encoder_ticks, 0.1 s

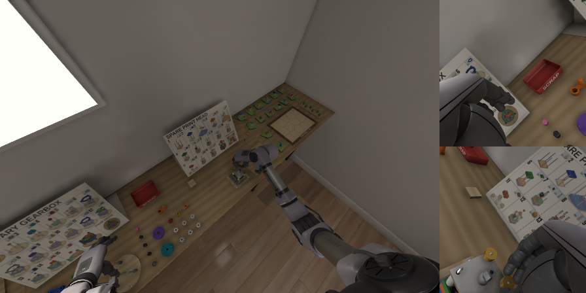R joints 8 16 90 39 -70 -42, 501 -309 106, 0 -2 -100, 77 64 -1, 13, tips 15 33 124, 22 63 125, 5 60 125, -12 42 56, -28 40 51. L joints -19 19 133 11 -76 13, 369 319 220, 0 0 -100, -100 0 0, 96, tips 15 12 123, 26 -105 124, 5 -106 125, -16 -106 122, -40 -102 103. Torso joints 711. Base. Head -28 58. Camera 221 -32 910, 47 -25 -85, -47 -88 0
2141,2230,3075,2494,1249,1570,13,15,33,124,22,63,125,5,60,125,-12,42,56,-28,40,51,1831,2267,3565,2173,1183,2201,96,15,12,123,26,-105,124,5,-106,125,-16,-106,122,-40,-102,103,711,0,0,2048,1730,2708

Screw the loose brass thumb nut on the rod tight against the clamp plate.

2246,2255,2944,2642,1082,1234,19,15,30,124,22,66,125,5,63,125,-12,41,56,-27,40,51,1832,2268,3565,2173,1183,2202,96,15,12,123,26,-105,124,5,-106,125,-16,-106,122,-40,-102,103,711,0,0,2048,1730,2708
